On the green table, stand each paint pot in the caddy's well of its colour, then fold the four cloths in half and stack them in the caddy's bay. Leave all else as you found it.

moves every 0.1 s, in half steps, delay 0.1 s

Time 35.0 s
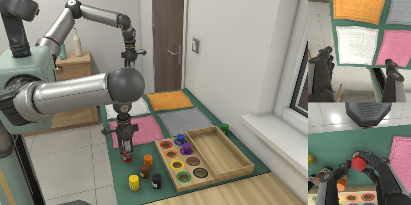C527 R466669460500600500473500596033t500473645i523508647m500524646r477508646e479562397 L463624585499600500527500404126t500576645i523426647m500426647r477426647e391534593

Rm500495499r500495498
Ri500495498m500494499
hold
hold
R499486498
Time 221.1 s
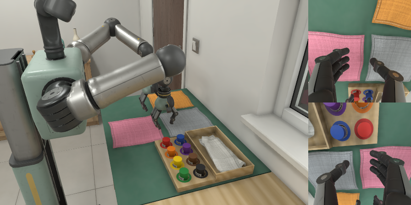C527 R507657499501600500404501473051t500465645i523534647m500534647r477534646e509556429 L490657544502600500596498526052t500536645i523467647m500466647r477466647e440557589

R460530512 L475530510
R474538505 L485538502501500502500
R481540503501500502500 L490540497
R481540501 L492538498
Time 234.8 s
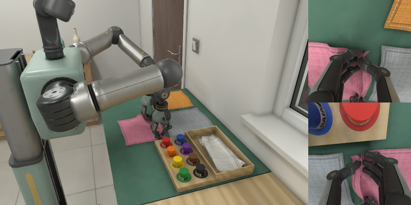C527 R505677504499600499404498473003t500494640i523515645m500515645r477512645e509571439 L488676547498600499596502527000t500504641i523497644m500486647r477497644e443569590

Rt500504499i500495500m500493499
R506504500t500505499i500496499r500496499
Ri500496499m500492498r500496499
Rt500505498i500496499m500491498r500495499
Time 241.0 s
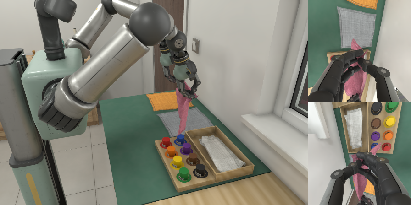C527 R538606473530595508409531475000t500498643i523501644m500514649r477500643e495524395 L525607516530595509591468525000t500504642i523500643m500487648r477498644e450525556

R539496432501500496500 L539498434501502496500
R539498434499502496500 L538500436499502496500
R533502440 L532502442499500496500
R524506450501500498500 L524508450
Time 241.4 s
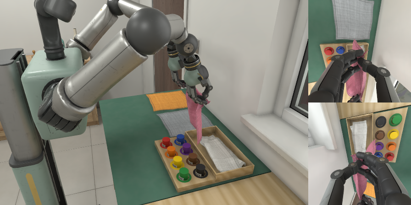C527 R546606459532594509409534475000t500498643i523501644m500514649r477500643e494526386 L533607504532594509591467524000t500504642i523500643m500487648r477498644e457525547

R518510455 L516512457
R516512457 L513514458e522508458
R513514458 L513514460
R513514458 L513514460
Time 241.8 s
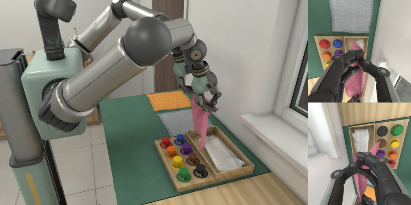C527 R551608449533594509409534475000t500498643i523501644m500514649r477500643e494530377 L538610493533594510591466525000t500504642i523500643m500487648r477498644e462527537

R514512462 L512514462
R510508472 L510510472
R505506481 L505506483
L500502494
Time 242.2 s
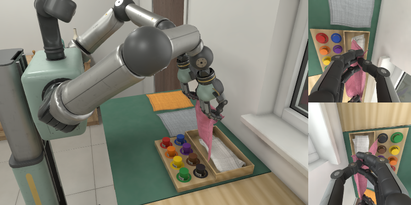C527 R555612440533594509409534475000t500498643i523501644m500514649r477500643e494533370 L542613484533594510591466525000t500504642i523500643m500487648r477498644e466529529

hold
hold
hold
R498498499
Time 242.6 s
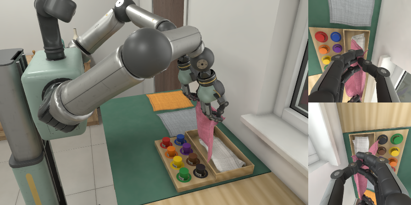C527 R555612439533594509409534475000t500498643i523501644m500514649r477500643e494533370 L542613484533594509591465525000t500504642i523500643m500487648r477498644e467529529

hold
hold
hold
hold
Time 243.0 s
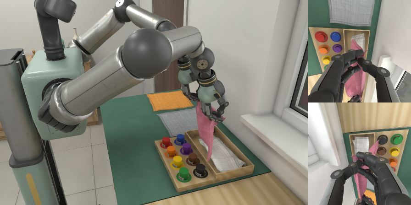C527 R555612439533594509409534475000t500498643i523501644m500514649r477500643e494533370 L542613484533594509591465525000t500504642i523500643m500487648r477498644e467529529

hold
R497496503 L497498505
R497496505
L497498505
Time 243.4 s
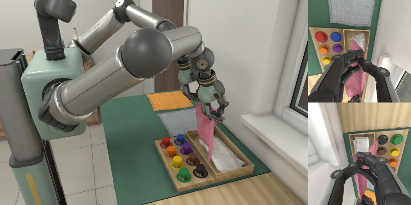C527 R555612439533594509409534475000t500498643i523501644m500514649r477500643e494533370 L542613484533594509591465525000t500504642i523500643m500487648r477498644e466529529

hold
hold
hold
hold
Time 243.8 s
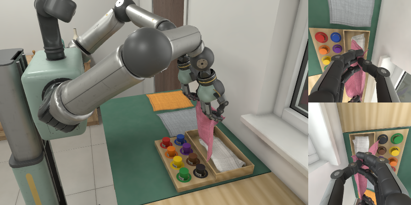C527 R555612440533594509409534475000t500498643i523501644m500514649r477500643e494533370 L542613484533594509591465525000t500504642i523500643m500487648r477498644e466529529

hold
hold
hold
hold
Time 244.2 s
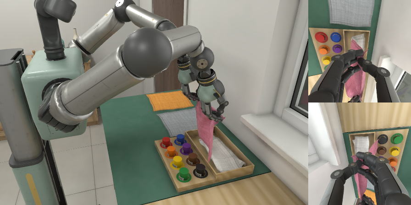C527 R555612440533594509409534475000t500498643i523501644m500514649r477500643e494533370 L542613484533594509591465525000t500504642i523500643m500487648r477498644e466529529

hold
hold
hold
hold
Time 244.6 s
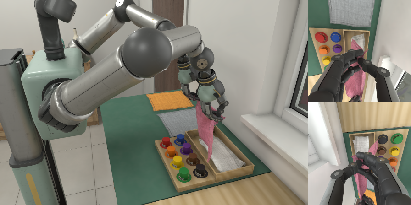C527 R555612440533594509409534475000t500498643i523501644m500514649r477500643e494533370 L542613484533594509591465525000t500504642i523500643m500487648r477498644e466529529

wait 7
R498500501
R499502502 L497502503
R502504501 L497504505
R504504501 L498504506
R506504502 L498504506
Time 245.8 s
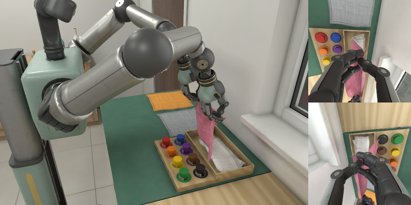C527 R556613440533594509409534475000t500498643i523501644m500514649r477500643e495534370 L542614485533594509591465525000t500504642i523500643m500487648r477498644e467530530

R506506502 L498506508
R504506501 L498506508
R504504499 L498504508
R502504499 L497502505
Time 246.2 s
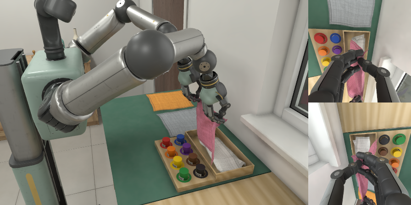C527 R557614440533594509409534475000t500498643i523501644m500514649r477500643e495534371 L542616486533594509591466525000t500504642i523500643m500487648r477498644e467530530

R500502500 L497502505
R500500500 L497500503
hold
Lr500503499
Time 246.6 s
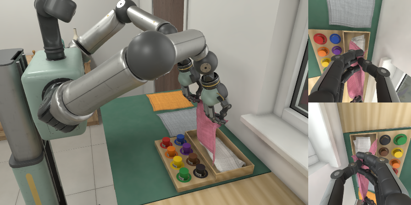C527 R558615440533594509409534475000t500498643i523501644m500514649r477500644e496535371 L542616486533594509591465525000t500504642i523500643m500487648r477497644e467531531

hold
hold
Lt500490495
hold
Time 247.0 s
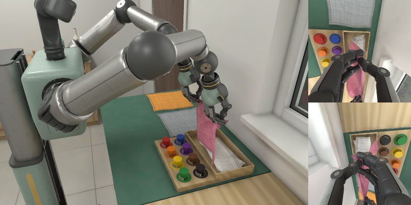C527 R558615440533594509409534475000t500498643i523501644m500514649r477500644e496535371 L542616486533594509591465525000t500504642i523500643m500487648r477497645e467531531

hold
hold
hold
hold
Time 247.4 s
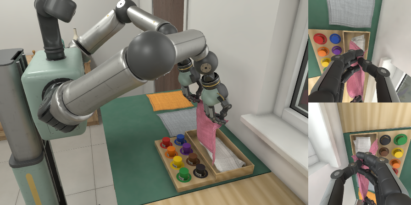C527 R558615440533594509409534475000t500498643i523501644m500514649r477500644e496535371 L542616486533594509591465525000t500504642i523500643m500487648r477497645e467531531

hold
hold
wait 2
R498500499
R502500501
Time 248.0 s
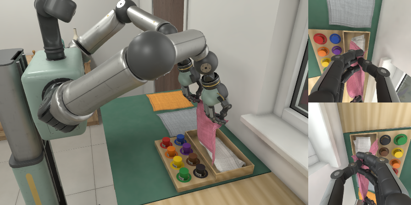C527 R558615440533594509409534475000t500498643i523501644m500514649r477500644e496535371 L542616486533594509591465525000t500504642i523500643m500487648r477497645e467531531

R506500502 L497496503499498502500
R510500503498500499500 L497494503
R510502503
R510502503
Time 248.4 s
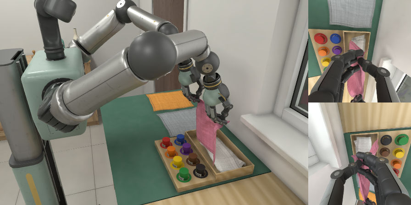C527 R560616440533594509410534475000t500498643i523501644m500514649r477500644e497535373 L542616486532594509591466525000t500504642i523500643m500487648r477497645e467531530

R508504502
R504508499 L495500503
R501510498 L495506503
R499512498 L495510503
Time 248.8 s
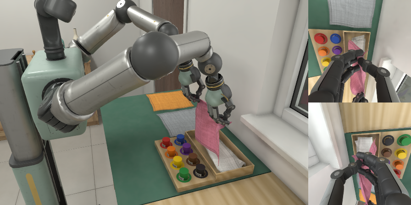C527 R562617441533594509410534475000t500498643i523501644m500514649r477500644e498536374 L542616486532594509591466525000t500504642i523500643m500487648r477497645e467531530

R498514499 L497512505
R498514499 L497512505
R497514497 L495510503
R495512497 L493510502
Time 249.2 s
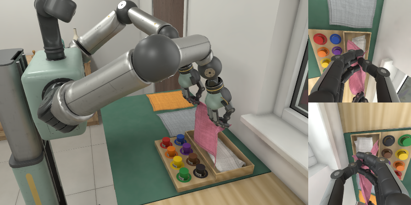C527 R562620441533594509410534474000t500498643i523501644m500514649r477500643e499538373 L542619486532594509591466525000t500504642i523500643m500487648r477497645e468532531

R491510495 L492508500
R487508494 L491506502
R485506494 L491504502
R485504494 L491504502
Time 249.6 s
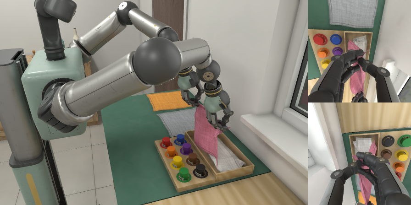C527 R561623440533594509410534475000t500498643i523501644m500514649r477500643e499538372 L541621486532594510591466525000t500504642i523500643m500487648r477497645e469533531

R485506496 L492506500498500499500
R485506496 L492506500
R489508495 L491506502
R493508496 L493508502
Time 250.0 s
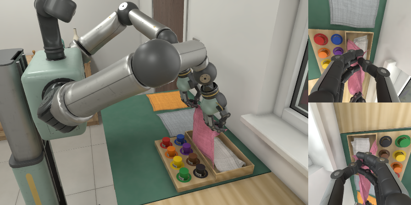C527 R558624439533594509410534475000t500498643i523501644m500514649r477500643e498539370 L540623486532594509591466526000t500504642i523500643m500487648r477497645e469534532

R492508498 L496508501
R494508498 L496508501
R496508499 L495506503
R496506499
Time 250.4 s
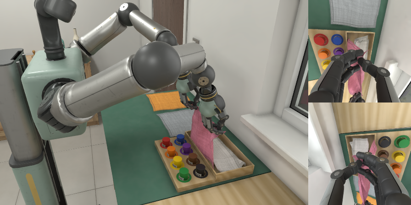C527 R557626439533594509410534475000t500498643i523501644m500514649r477500643e499540370 L540625486532594509591466526000t500504642i523500643m500487648r477497645e470534532

L497500503
hold
L496498501
hold
hold
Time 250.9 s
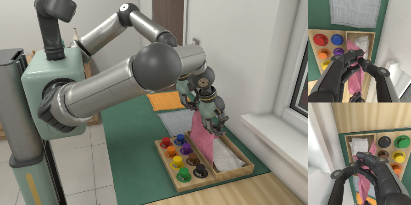C527 R557627439533594509410534475000t500498643i523501644m500514649r477500643e499540370 L540625486532594509591466526000t500504642i523500643m500487648r477497645e470535532

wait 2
L497496503
R498498499 L499492504
R500496500 L501488504
R500494500 L501486504501500498500
R500494500 L503486505
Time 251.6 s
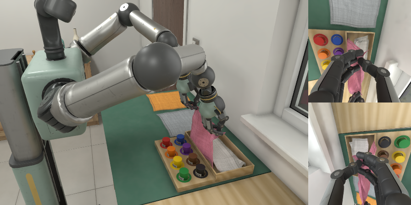C527 R557627439533594509410534475000t500498643i523501644m500514649r477500643e499540370 L540624486532594509591467526000t500504642i523500643m500487648r477497645e470534532

R500496500 L503486505
R502496501e502494509 L505486505
R504498501 L507490506
R506500502 L509494506
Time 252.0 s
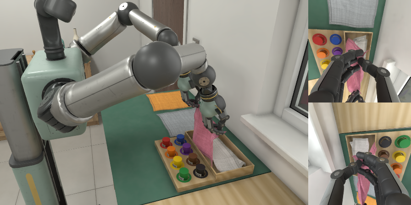C527 R558626439533594509410534475000t500498643i523501644m500514649r477499643e499540370 L542622486533594509590466525000t500504642i523500643m500487648r477496645e469534532

R508502502 L511498507
R508502502 L511500505
R508502502 L511500507
R508502502 L511500507
